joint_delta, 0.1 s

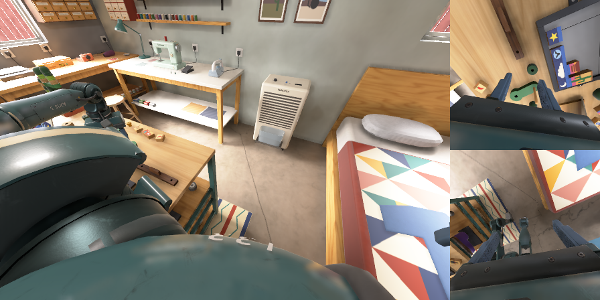R joints 114 57 -93 123 -70 97 -114, 356 -216 319, 0 0 -100, 0 -100 0, 110. L joints 92 116 -99 84 -90 82 -143, 176 691 156, 1 1 -100, -93 36 0, 54. Torso joints 413. Base. Head 39 44. Camera 92 52 565, 56 46 -69, 64 -77 0

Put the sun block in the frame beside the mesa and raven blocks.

R500499500499500500500500 B448509466
